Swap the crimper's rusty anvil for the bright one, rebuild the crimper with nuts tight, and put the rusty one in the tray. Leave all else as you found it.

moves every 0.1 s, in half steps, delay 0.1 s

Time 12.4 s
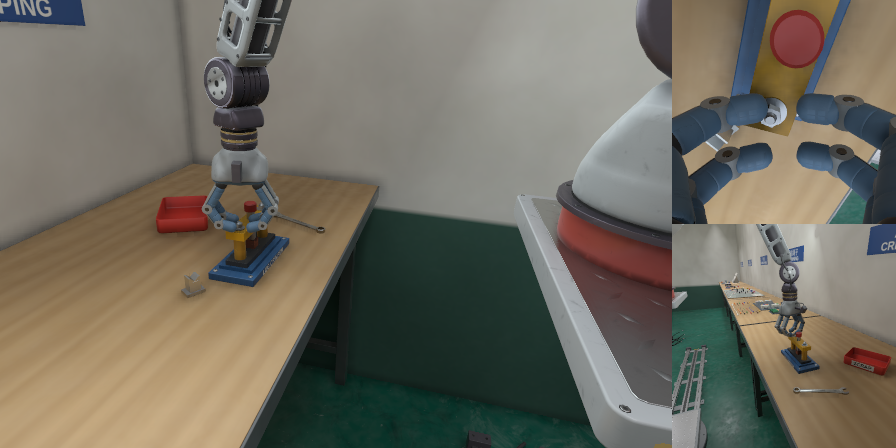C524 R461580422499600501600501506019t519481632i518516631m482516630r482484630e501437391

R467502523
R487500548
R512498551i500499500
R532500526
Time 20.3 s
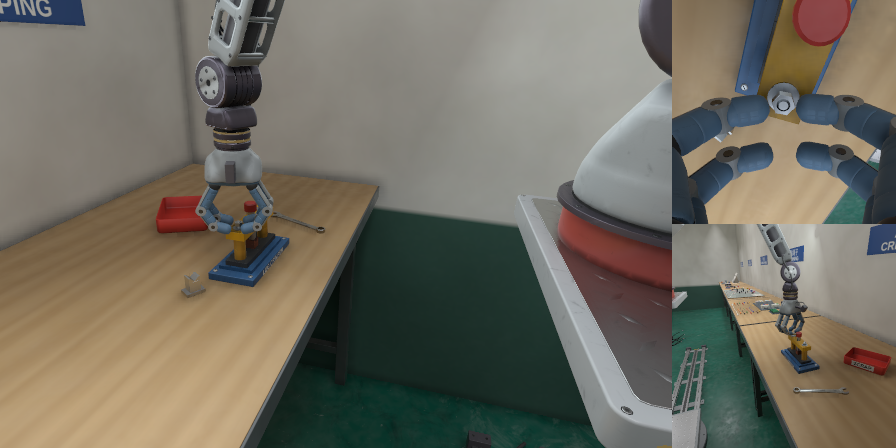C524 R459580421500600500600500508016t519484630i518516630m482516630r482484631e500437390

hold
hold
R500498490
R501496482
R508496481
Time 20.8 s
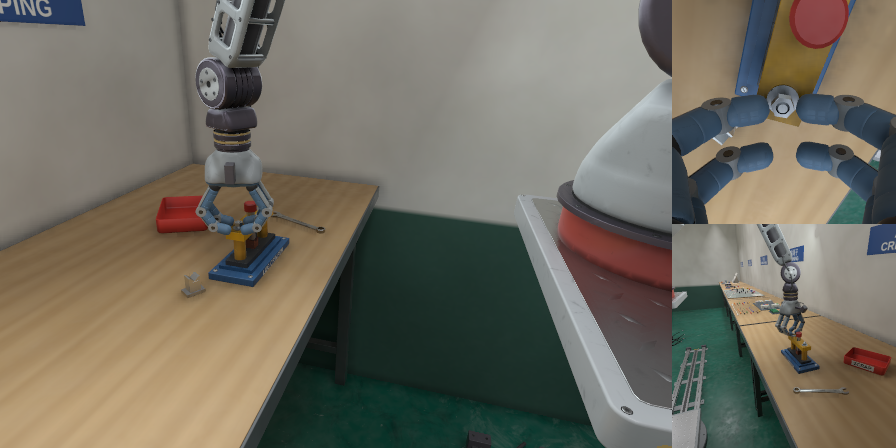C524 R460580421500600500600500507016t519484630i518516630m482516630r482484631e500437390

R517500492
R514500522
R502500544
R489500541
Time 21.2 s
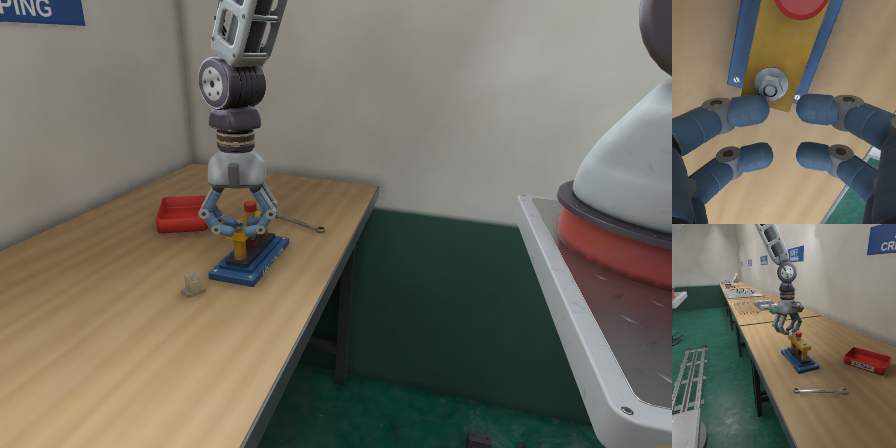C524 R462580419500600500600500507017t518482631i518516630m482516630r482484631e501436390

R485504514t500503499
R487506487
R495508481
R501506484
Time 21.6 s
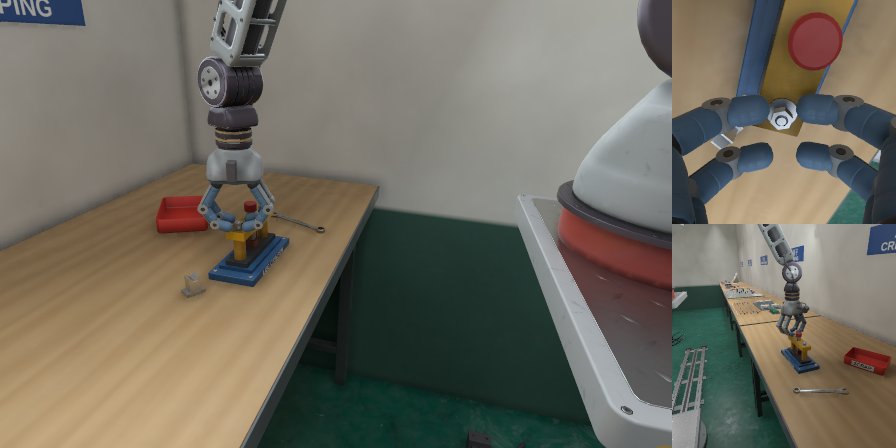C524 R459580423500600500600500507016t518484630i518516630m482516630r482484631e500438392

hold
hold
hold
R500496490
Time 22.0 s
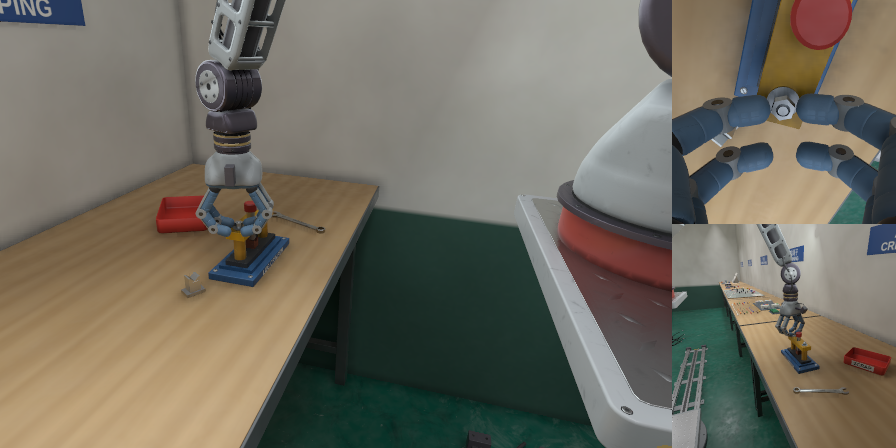C524 R459581421500600500600500507015t518484630i518516630m482516630r482484631e500438391

R499492483
R492492481
R485498491
R486500518
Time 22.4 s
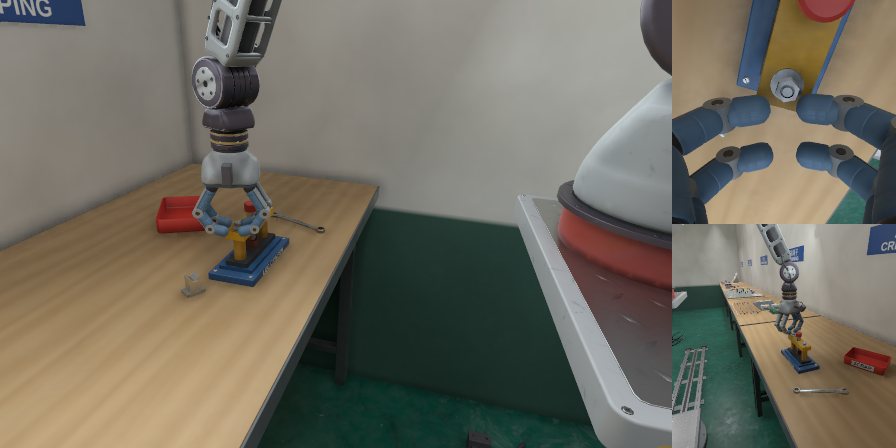C524 R459580418500600500600500507015t518484630i518516630m482516630r482484631e499437389

R494500545
R511498547
R527502522
R528500478
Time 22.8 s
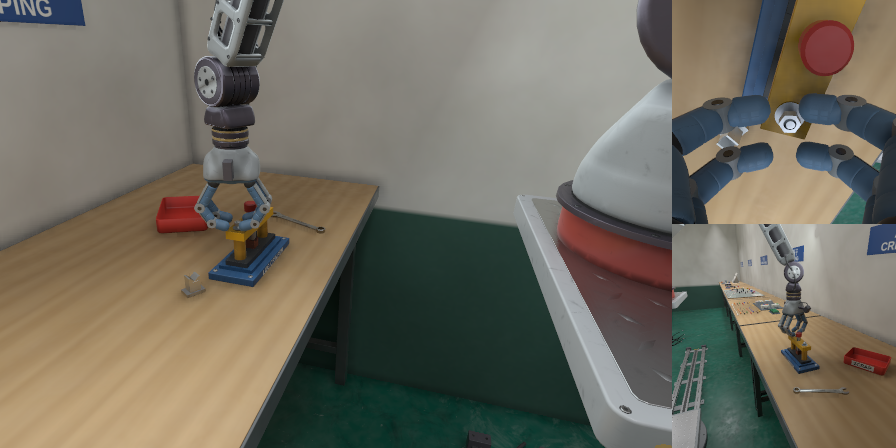C524 R459580424500600500600500507017t518484630i518517631m482516630r482484631e500439392

R511500456
R488500456t500501500
R474502482
R472500522
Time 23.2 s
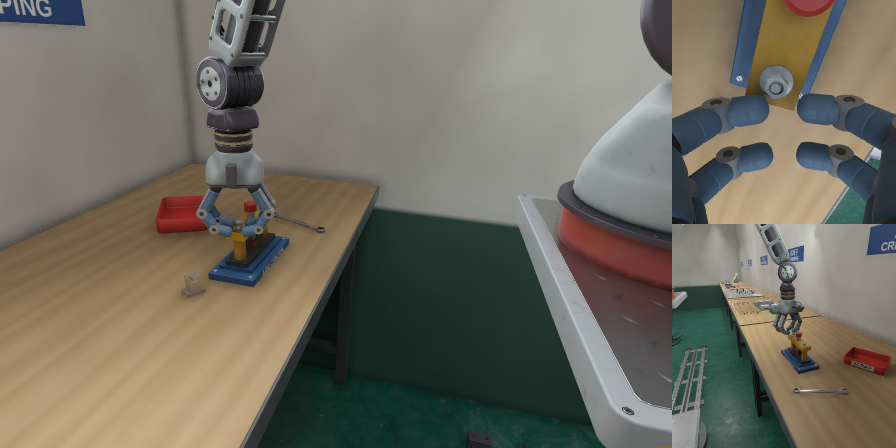C524 R460580418500600500600500507016t518484631i518516630m482516630r482484631e500436389

R488500547
R512498544
R528500516i500496499
R527500476i500499500
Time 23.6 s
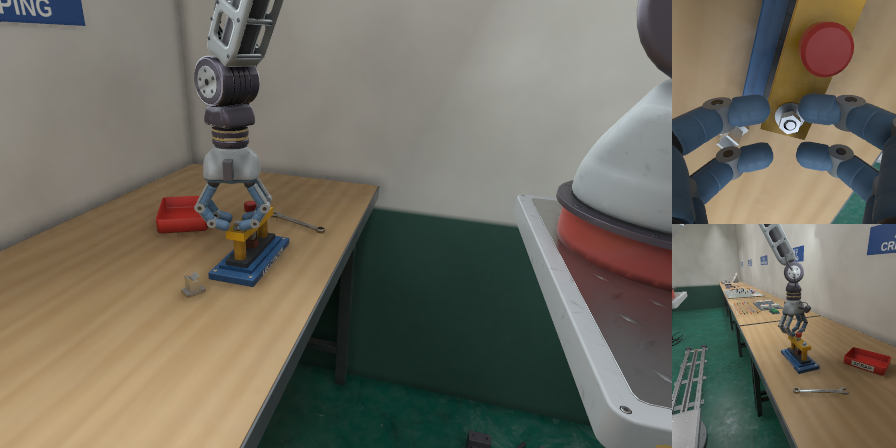C524 R459580425500600500600500507017t519484631i518517631m482516630r482484631e500439392

R513500455
R498502461
R490502487
R486504511
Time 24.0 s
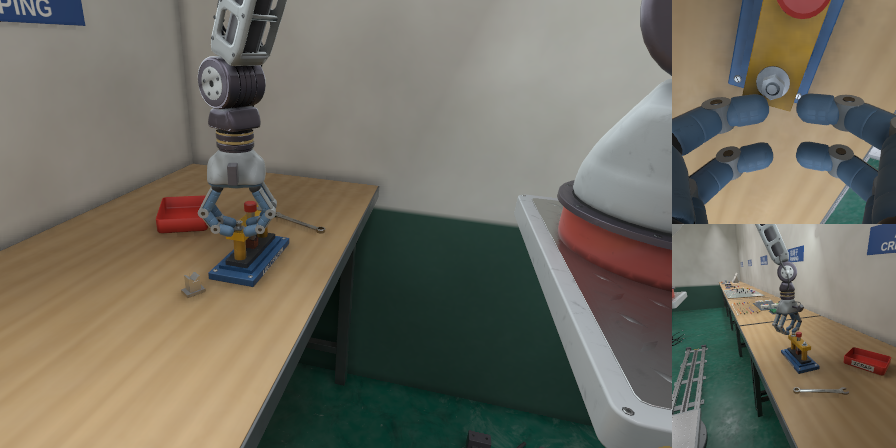C524 R461580418500600500600500507016t519484631i518516631m482516630r482484631e500436389

R492504519
R499504516
hold
hold
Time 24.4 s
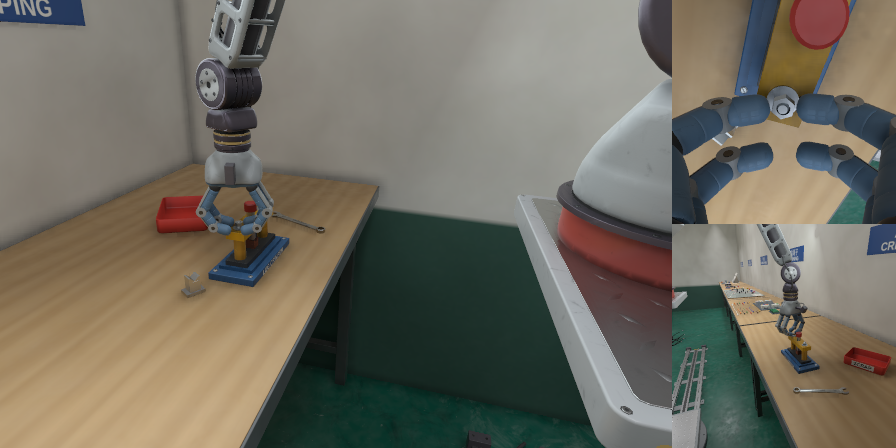C524 R460581421500600500600500507016t519484631i518516631m482516630r482484631e500438391

hold
R494502499500522500500
R490502500500542500500
R493502501500536500500
R498500501500516500500
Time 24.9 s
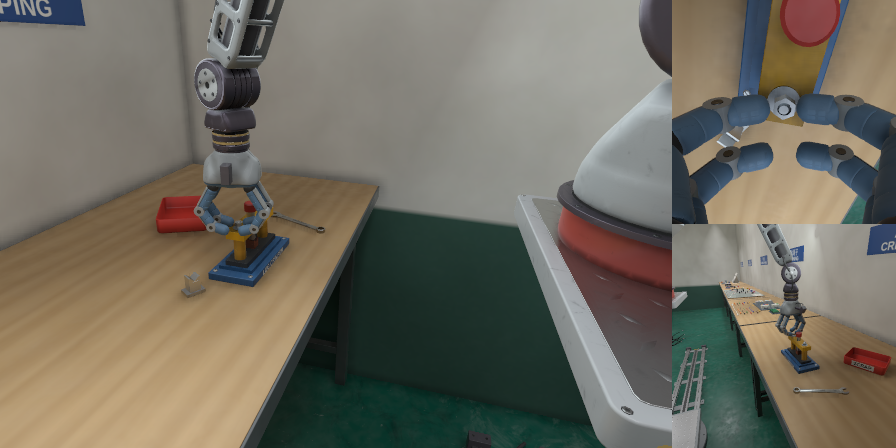C524 R459581421500600500600500493016t519484631i518516631m482516630r482484631e499438391

hold
hold
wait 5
Rt500504500i500497500m500497500r500503500
R500502500t500505500i500495500m500495500r500505500
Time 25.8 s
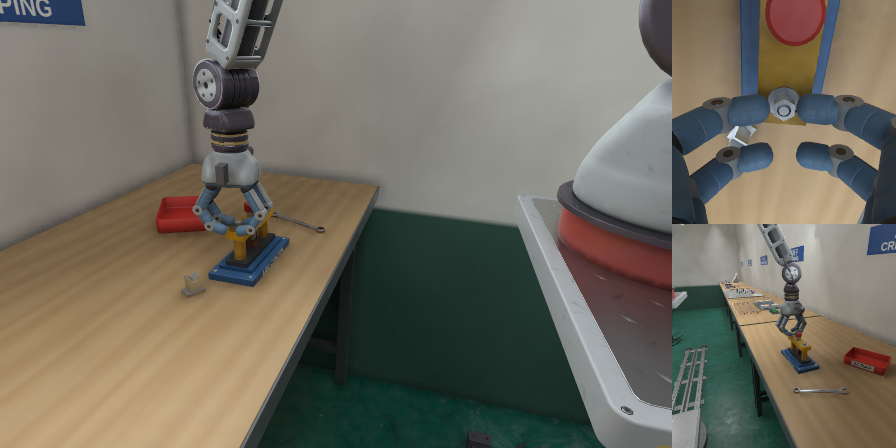C524 R458581421500600500599500486016t519484631i518516631m482516630r482484631e499439391

Ri500495500
Rt500499499i500499499m500500499r500501499
Rt500501498i500496497m500498498r500502498
R500500500t500503497i500493496m500495497r500505497
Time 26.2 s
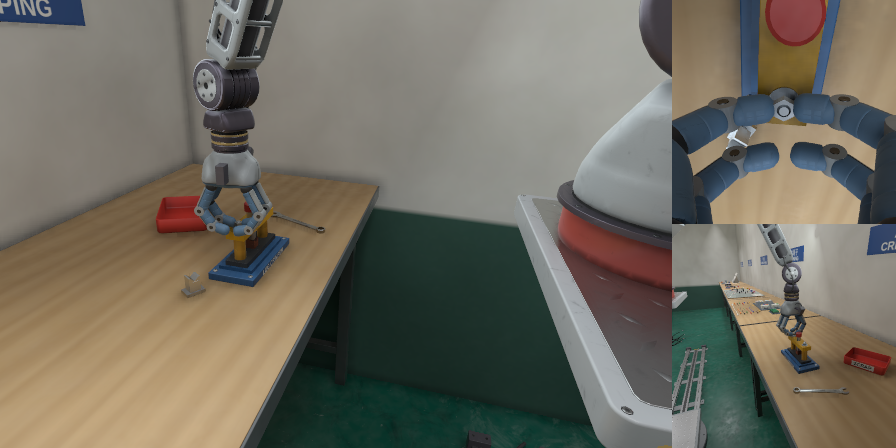C524 R458581421500600500599500486011t519487631i518513631m482512630r482488630e499439391

R500490500t500505497i500493496m500494497r500506497
R500474500t500505498i500492497m500494498r500506498
R500454500t500506498
R501446494i500492497r500503499
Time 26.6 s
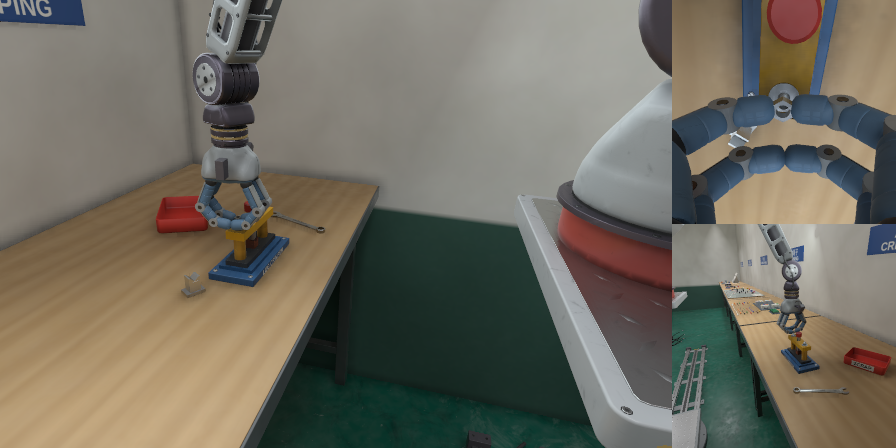C524 R458578421500600500599500486009t519488630i518512630m482507627r482493627e500437390

R497464477m500497499
R494500454
R492542431
R489568415
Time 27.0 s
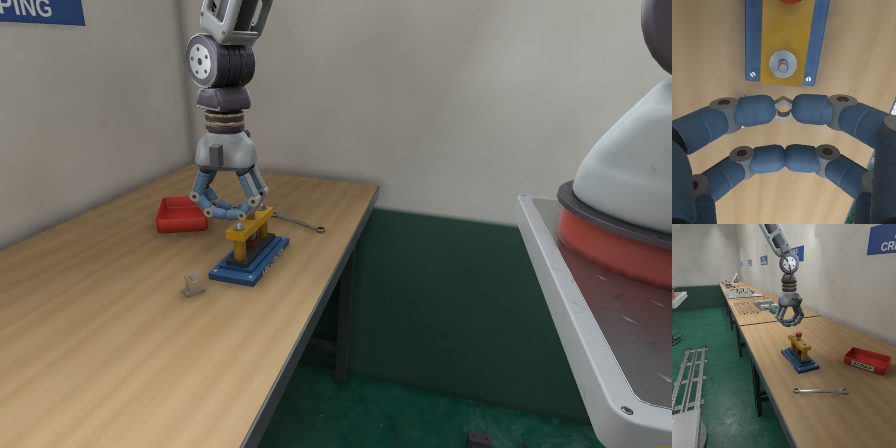C524 R458573415500600500599500486008t519488630i518512630m482506628r482494628e501431386

R488582406
R489586405m500499499r500501499
R491586411t500505498
R491584423i500493497m500499500
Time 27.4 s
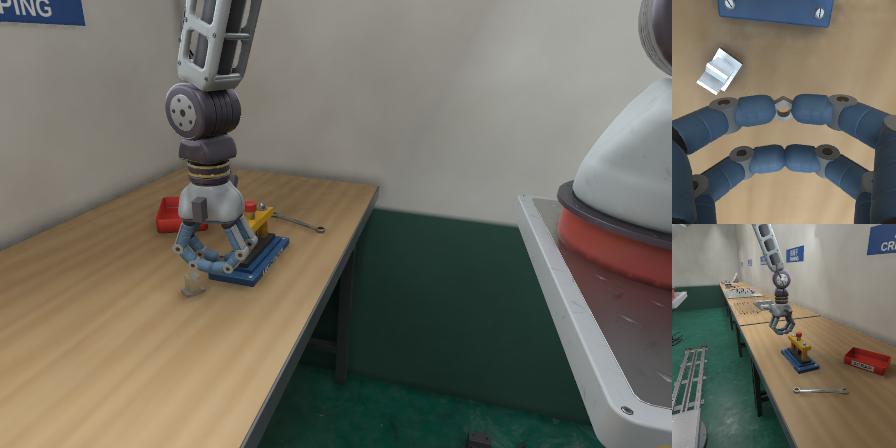C524 R456590397500600500599500486008t519488630i518512630m482507628r482493628e492439380

R492572448
R495556471
R497536487t500504498r500501500
R501524494m500499500
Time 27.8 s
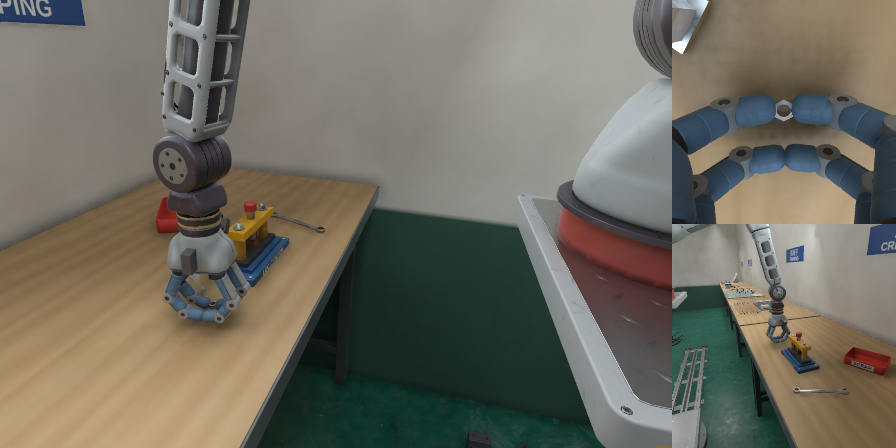C524 R455603387500600500599500486009t519488631i518512631m482507628r482493628e484450375

hold
Ri500494497r500501500
hold
hold
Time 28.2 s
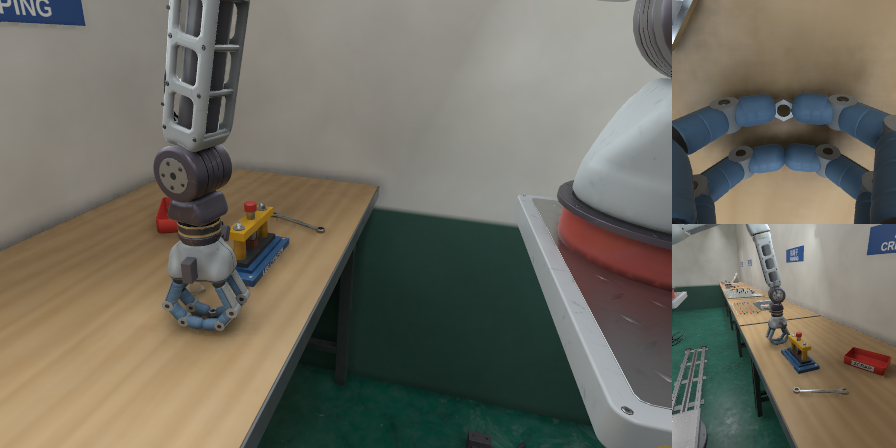C524 R455605387500600500599500486009t519488631i518513631m482507628r482493628e482453375

Rt500502499i500497499m500500499r500500499
Rt500500501i500499500m500500499r500500499
Rt500499500i500501500m500501500r500499500
R500500500t500499500
Rt500498499i500501499m500502500r500498500
R500496500500498500500m500502500r500498500
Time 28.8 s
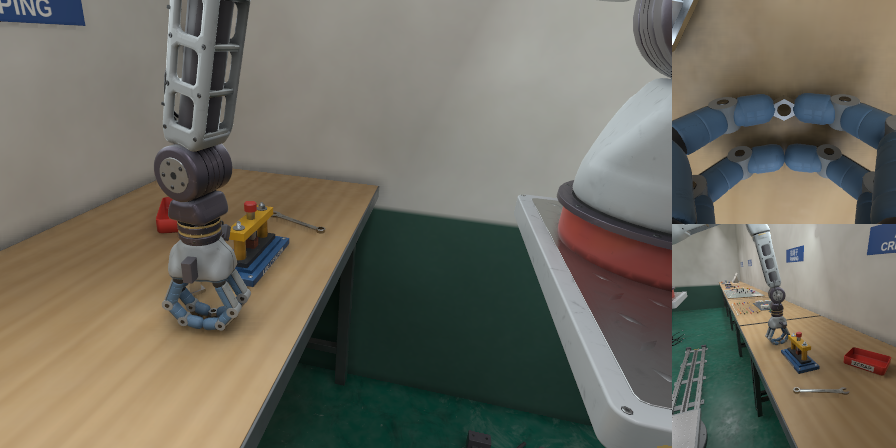C524 R455605387500600500599500486011t519487631i518514631m482508628r482492628e483453375

R501474504500486500500t500495500i500505500m500506501r500495501
R501448512500470500500t500496500i500504500m500507501r500493501
R505424529500448500500t500498500i500503500m500506502r500494502
R511416547500430500500i500499500m500504502r500495502
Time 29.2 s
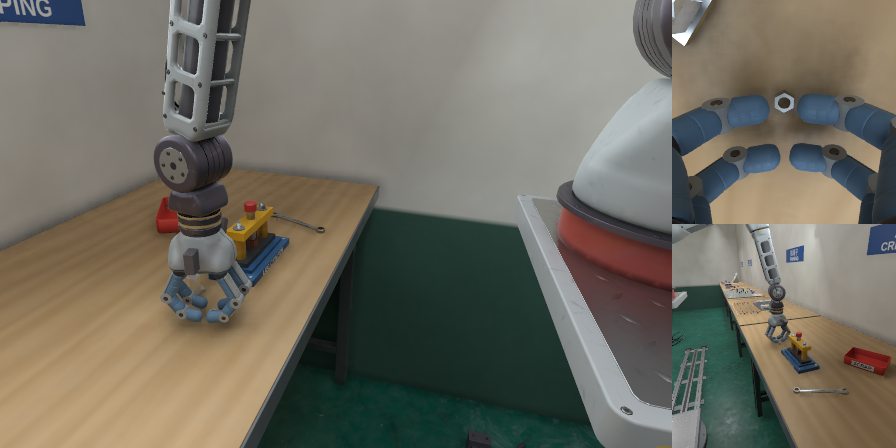C524 R455600388500600500600500496019t519483631i518517631m482512629r482488629e484448375

R515416569500414500500i500499500
R518426585500404500500m500502501
R520438598499398498500m500501500
R524448603499394498500
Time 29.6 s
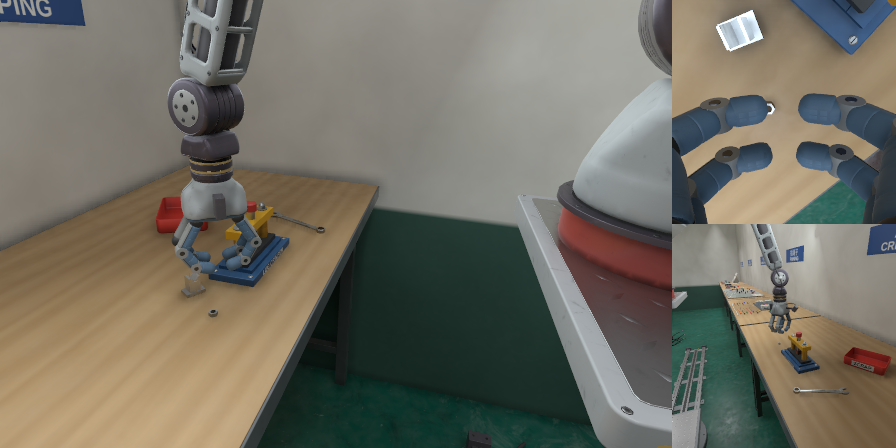C524 R457584400500600500587500549018t519483630i518517631m482516631r482483631e494436380

R524458606500392500500
R522464607500392500500
R523468611500392500500
R524472613500392500500
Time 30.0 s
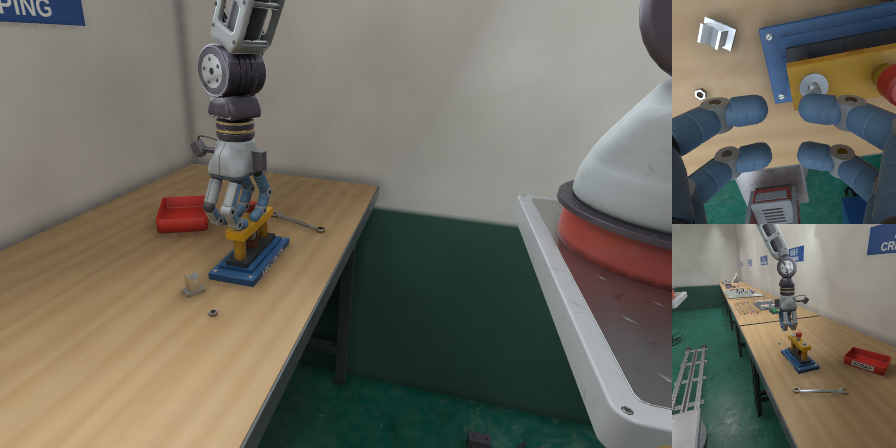C524 R462575421500600500532500595018t519483630i518517631m482517631r482483631e503433390

R525482610500398500500
R522496604502408499500
R520516588502424499500
R515530569500440500500
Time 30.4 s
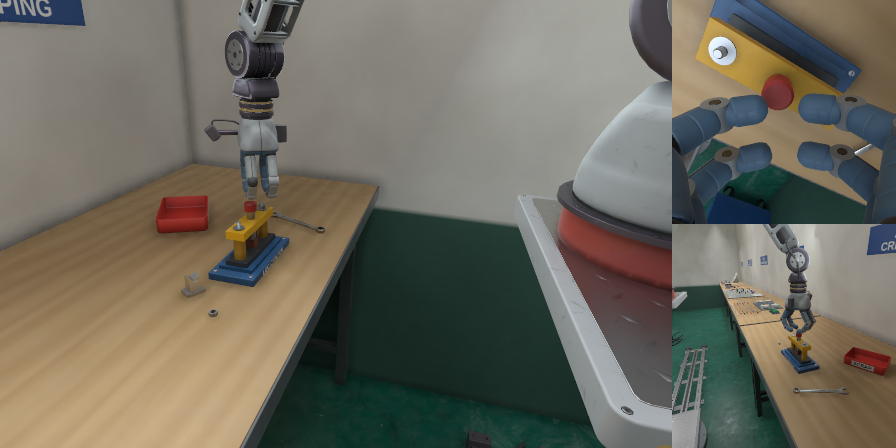C524 R467571443500600500463500593018t519483630i518517631m482517631r482483631e510436400

R509542544500454500500
R505544526501466502500
R501536512501478502500
R501524504500486500500
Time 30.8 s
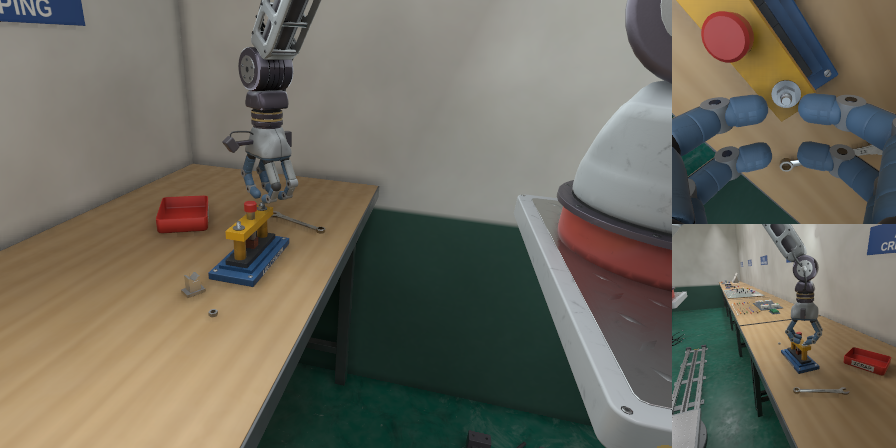C524 R469578454500600500433500575018t519483630i518517631m482517631r482483631e510445407

hold
R500504500
hold
R500500500
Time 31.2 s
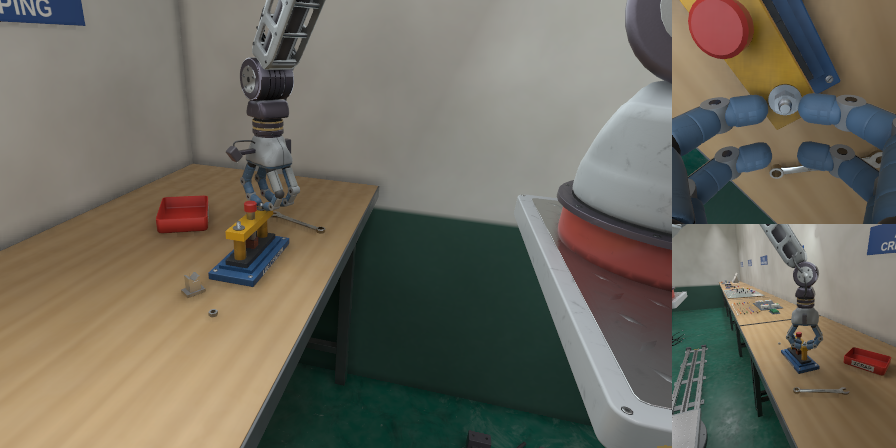C524 R469581454500600500429500570018t519483630i518517631m482517631r482483631e510447408

hold
Rt500504500i500496500m500497500r500504500
R497502500t500505500i500495500m500495500r500505500
Rt500505500i500495500r500505500
R497502500500498500500t500504500i500495500m500495500r500505500
R497500500500496500500t500498500i500500499m500495500r500505500
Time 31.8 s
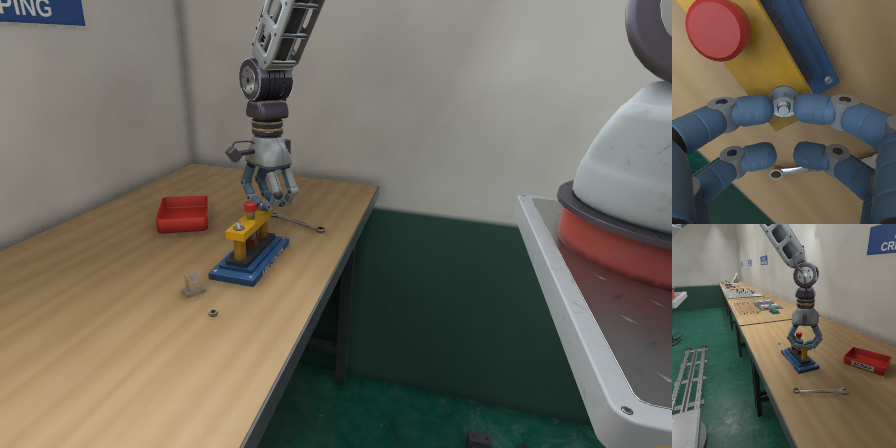C524 R468582454500600500429500570010t519487631i518513631m482513631r482487631e510447408

R497502500500496500500m500495500r500505500
R500504500500496500500i500501500m500495500r500505500
Rm500495500r500505500
R500502500500496500500t500506497i500492496m500493495r500507495
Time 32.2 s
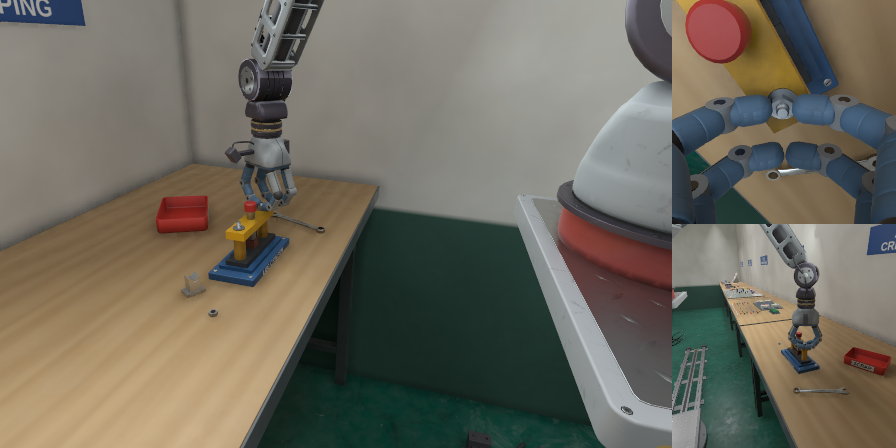C524 R468582454500600500427500568012t519485631i518513630m482508631r482493631e509448408

Rt500512494i500483490m500486489r500515489
R498502501500480500500t500515490i500478484m500480483r500520482
R495500504500454500500t500514492i500479486m500481485r500519485
R491500505500432500500t500515491i500477485m500480486r500520485
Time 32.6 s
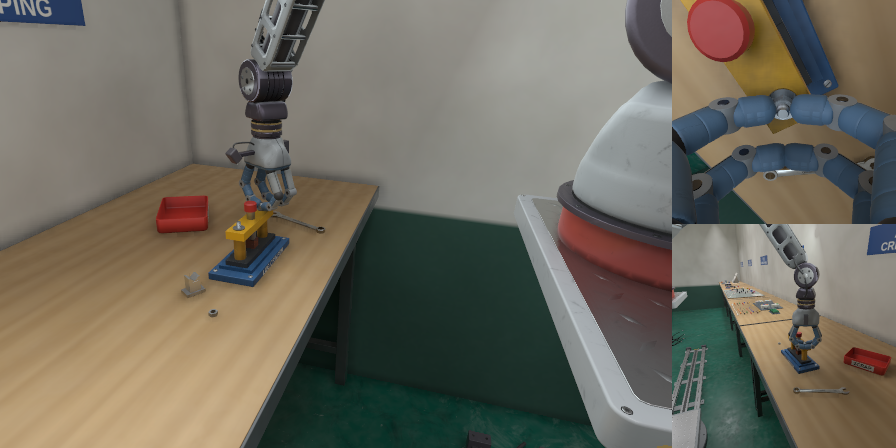C524 R468582454500600500424500564008t519488629i518512630m482506629r482495629e509448408

R489500506500422500500r500520486
R491502505500436500500
R494502502500466500500
hold
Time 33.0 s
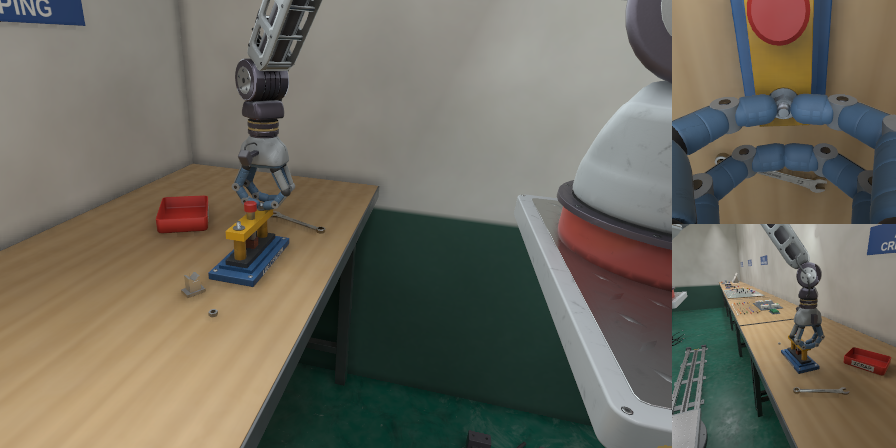C524 R466582455500600500403500523008t519489630i518512630m482505629r482495629e509449408

hold
R500500500t500511493i500482489m500485490r500516489
Rt500504498i500493497m500494497r500506497
R500498500t500499500i500499500m500499500r500501500
R501496502i500501500m500501500r500499500
R502498509t500499500
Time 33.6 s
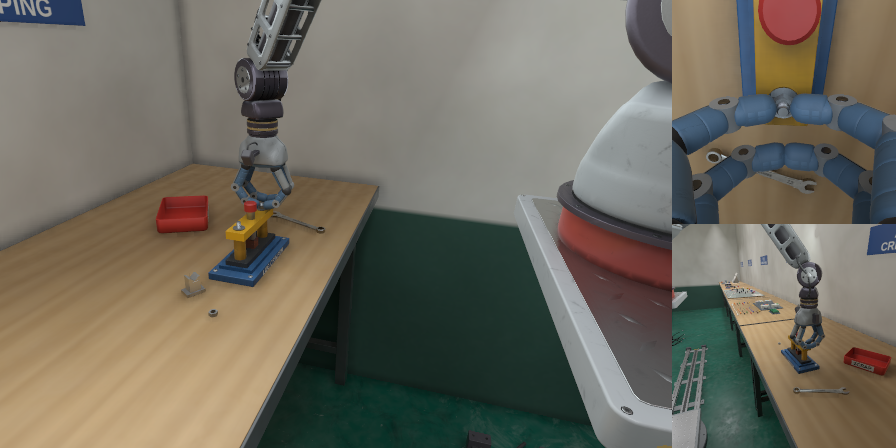C524 R466582455500600500402500518009t519488630i518512631m482506630r482494630e509449408

R506500518t500499499i500501499m500501499r500499499
R513500517t500497499i500503499m500502499r500498499
R521500507t500495500i500506500m500507500r500494500
R512500476t500497501i500504501m500507501r500492501
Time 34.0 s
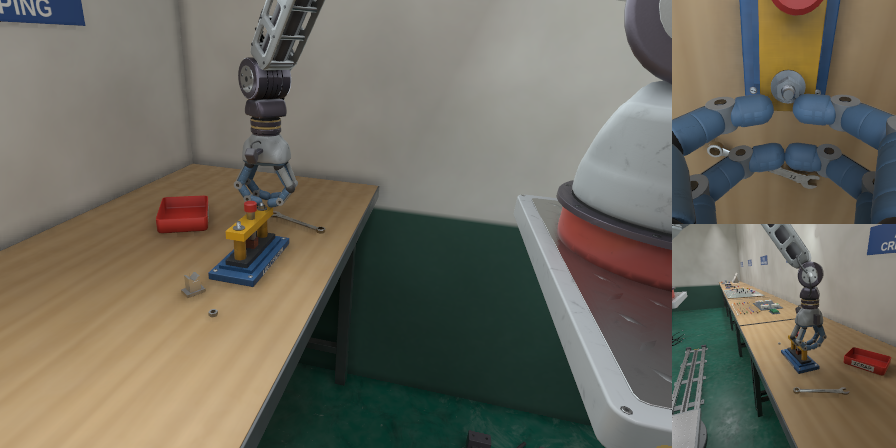C524 R468581458500600500402500519013t519486629i518514630m482508629r482492629e510450409

R494500454t500499501i500501500m500506501r500493501
R471502456i500497500m500504501
R462502487
R473500531r500499500
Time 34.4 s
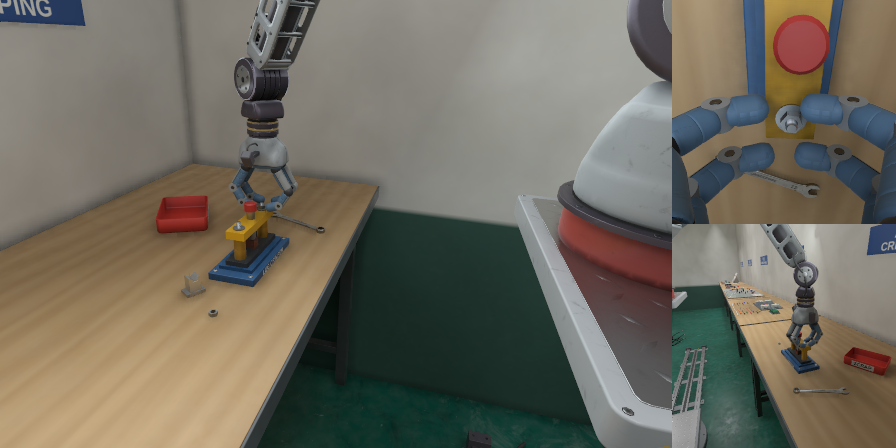C524 R465581452500600500402500519018t519484631i518517631m482515630r482485630e508447407

R499498551
R527500542
R537502519t499505499
R527500469
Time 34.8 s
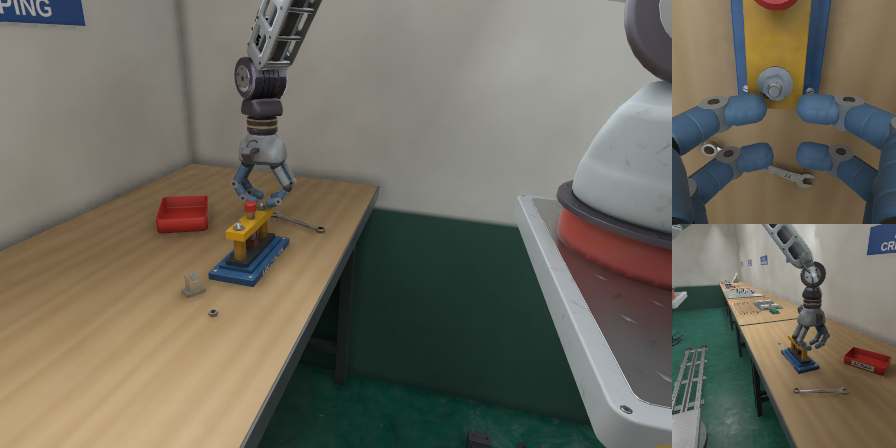C524 R467582459500600499402500519017t519483631i518516631m482516630r482484630e509451409

R502498450t500501500
R473502455i500499499
R462502484i500494497
R473500531i500497499
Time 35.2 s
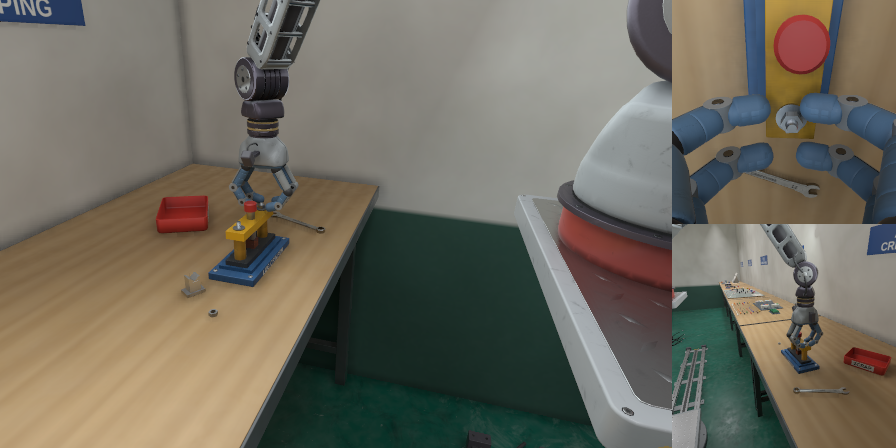C524 R465581452500600500402500519017t519484631i518517631m482516630r482484630e509447407

R499498551i500499500
R526500543
R536502520
R527500469
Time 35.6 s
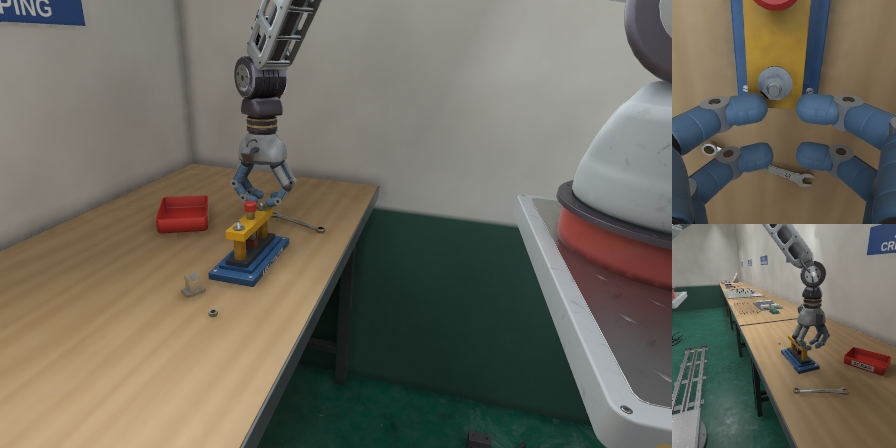C524 R467581459500600499402500519016t519483631i518516631m482516630r482484630e509451409

R502498450
R476502456
R462502484i500495498
R473500531
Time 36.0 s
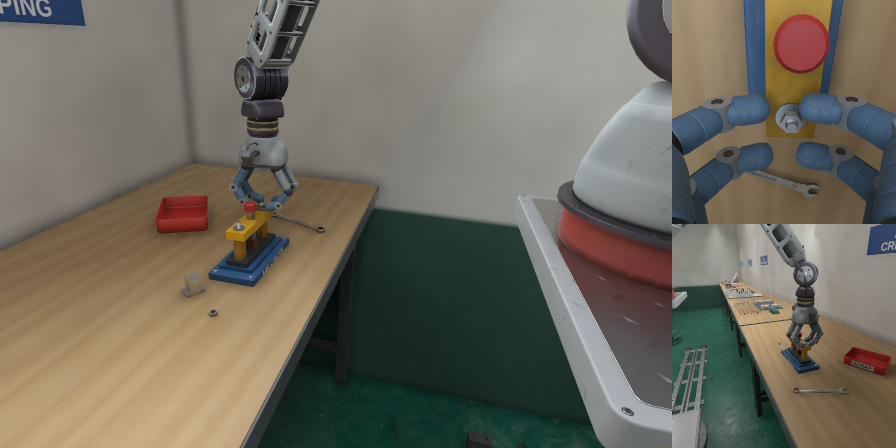C524 R466581452500600500402500519017t519484631i518517631m482516630r482484630e509447407

R499498551
R527500542
R537502522
R525500470
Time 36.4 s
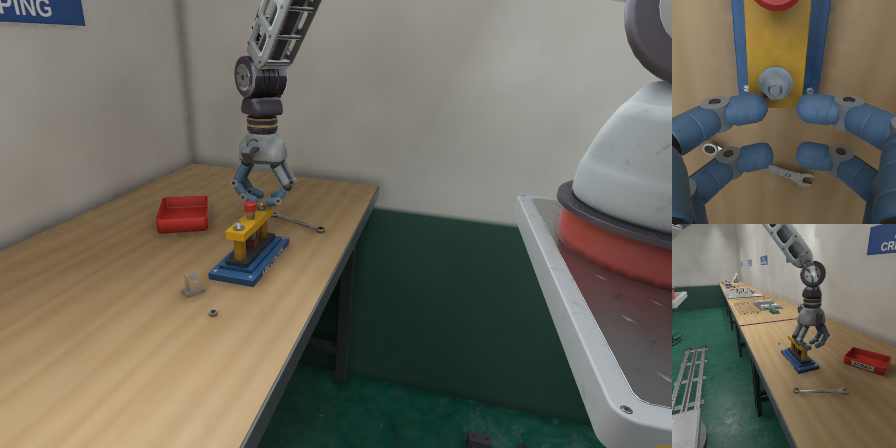C524 R467581459500600499402500519017t519483631i518516631m482516630r482484630e509450409

R502498450
R473500455
R462502484
R473502531
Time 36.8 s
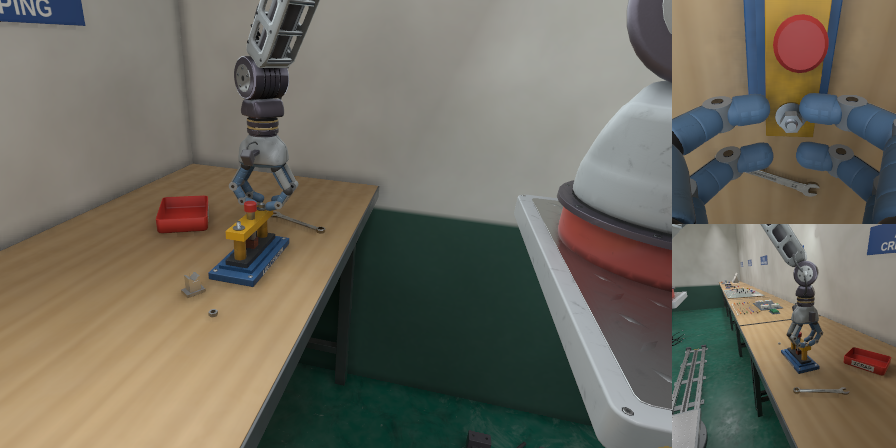C524 R465581452500600500402500519017t519484631i518517631m482516630r482484630e509446407

R501500550
R527498542
R537500522
R525500470
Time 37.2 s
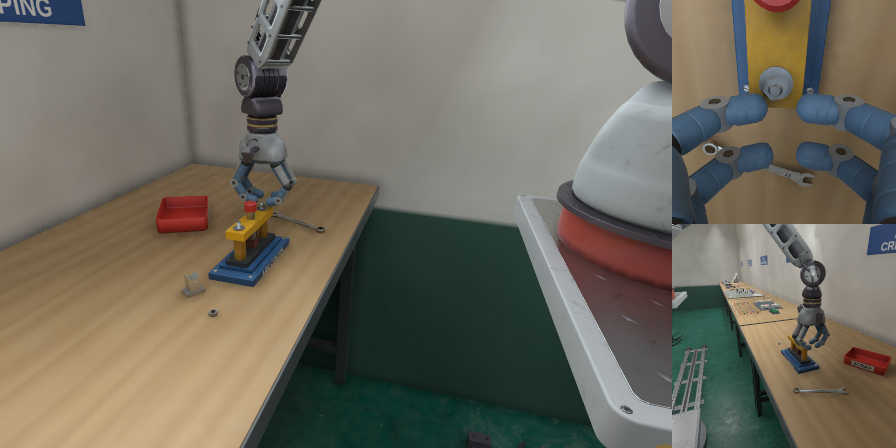C524 R467581459500600500402500519017t519483631i518516631m482516630r482484630e509450409

R502500450
R473502455
R462502484
R473500531
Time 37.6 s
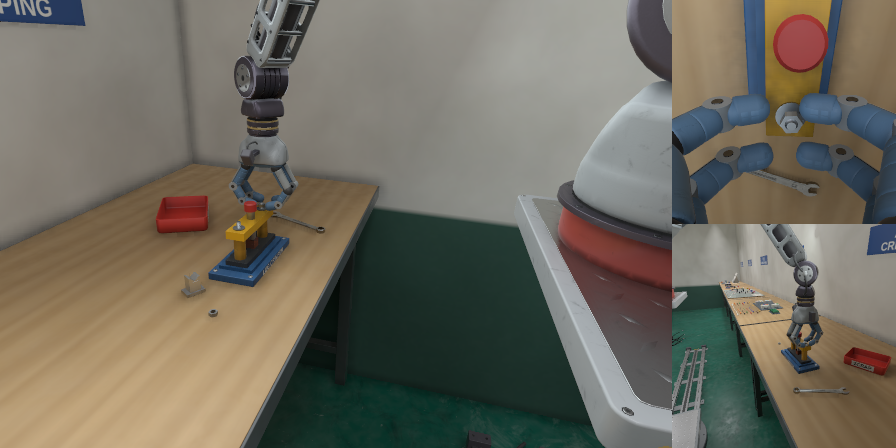C524 R465581452500600500402500519017t519484631i518517631m482516630r482484630e509446407

R501498550
R527498542
R539500521
R525500470
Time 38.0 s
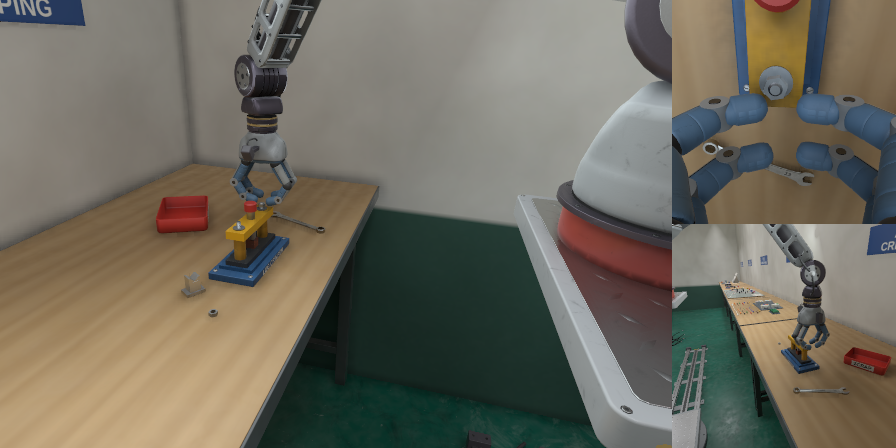C524 R467581459500600500402500519017t519483631i518516631m482516630r482484630e509450409

R501500449
R473502455
R462502484
R473500531
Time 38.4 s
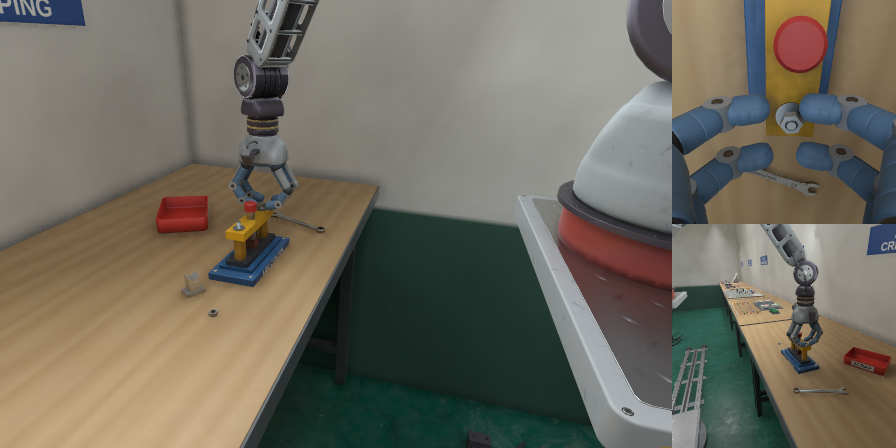C524 R465580452500600500402500519017t519484631i518517631m482516630r482484630e509446406

R499500551
R525498542
R536500523
R524500472t499502499
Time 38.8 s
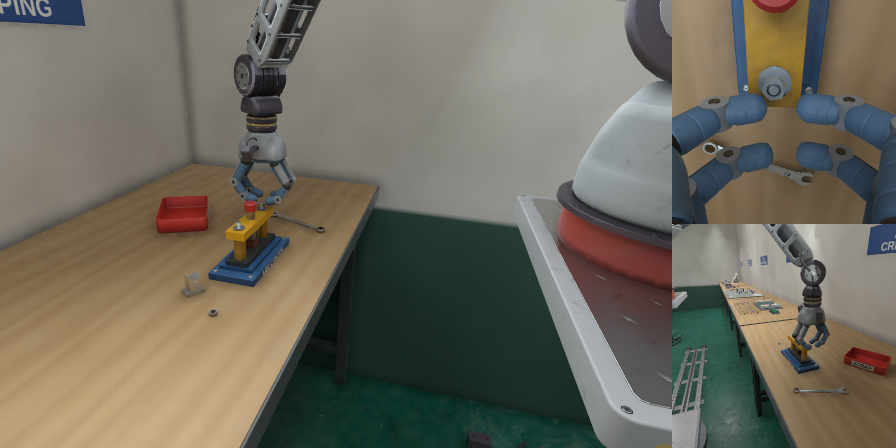C524 R466580459500600500402500519017t519483631i518516631m482516630r482484630e509450409

R502500453
R477502460
R469502489
R478500527
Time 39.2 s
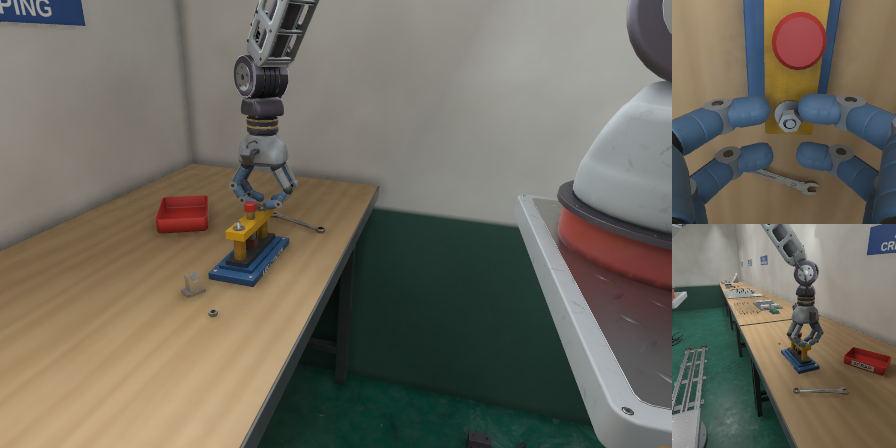C524 R466580452500600500402500519016t518484631i518516631m482516630r482484630e509446406

R500500546
R515498539
R515502509
R509500485
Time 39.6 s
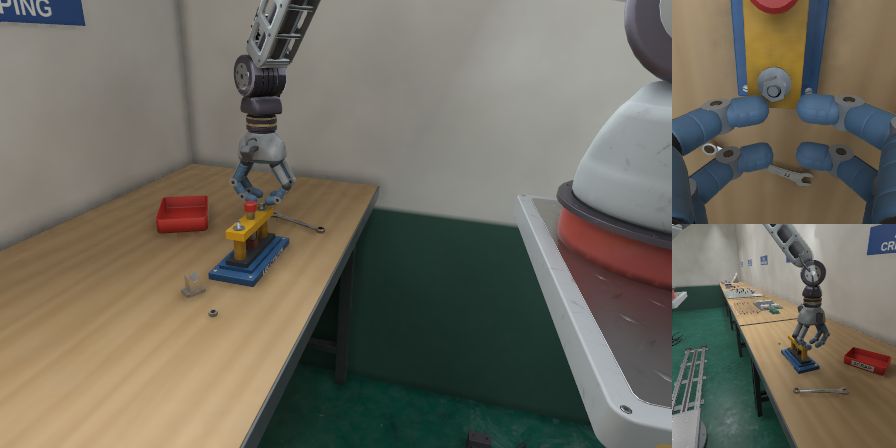C524 R465580458500600500402500519016t518484631i518516631m482516630r482484630e509450409

R502504480
R499504486
hold
hold
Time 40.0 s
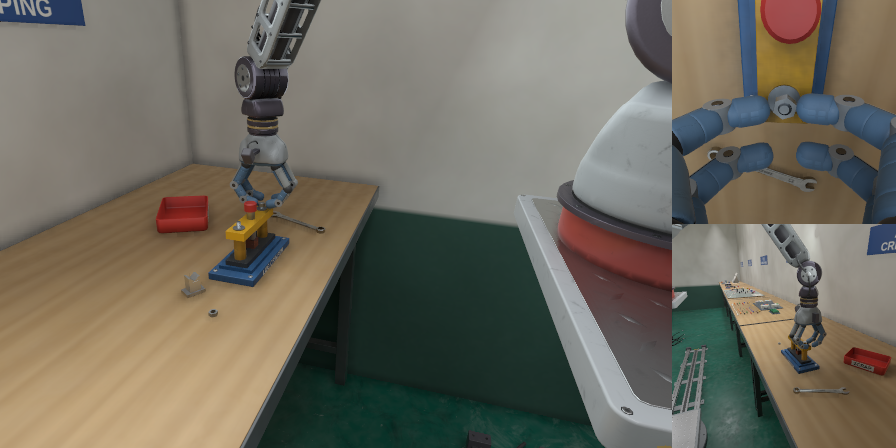C524 R466581455500600500402500519016t518484631i518516631m482516630r482484630e509448408

hold
R502502499500522500500
R503502498500540500500
R504502499500534500500
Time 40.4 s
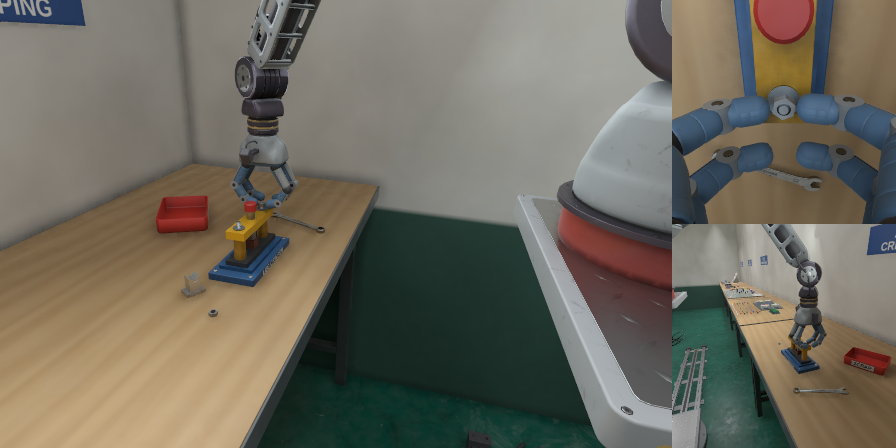C524 R466581455500600500404500527016t518484631i518516631m482516630r482484630e509448408

hold
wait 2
Rt500502500i500498500m500499500r500502500
R500502500t500505500i500495500m500495500r500505500
hold
